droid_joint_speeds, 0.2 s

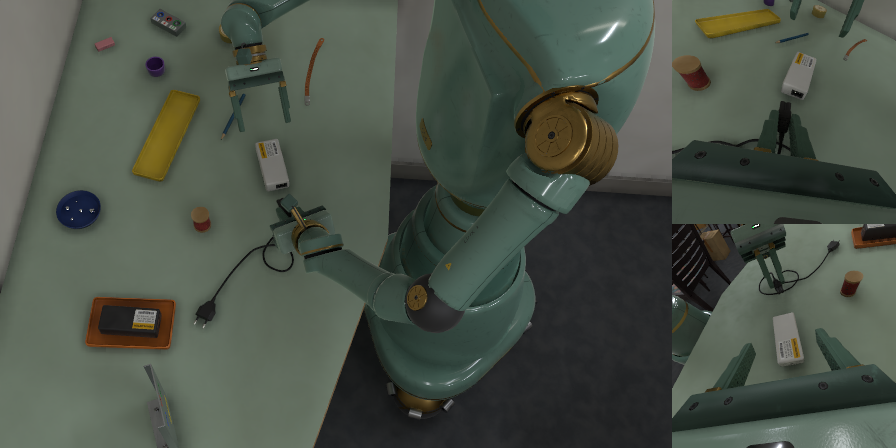R joints 20 39 -30 75 -107 86 -119, 404 -221 100, -1 79 -61, 100 1 -1, 85. L joints 46 24 -94 75 -66 16 -80, 401 -29 53, 16 -80 -57, -98 -19 -1, 17. Torso joints 451. Base. Camera 546 823 1551, -14 -47 -87, -97 24 2

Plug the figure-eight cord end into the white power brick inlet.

[0.00, 0.00, 0.00, 0.01, 0.00, 0.00, 0.01, 0.23, -0.11, -0.27, 0.30, -0.49, 0.03, 0.85, -0.96, 1.00, 0.000, 0.000, 0.000, 0.00]
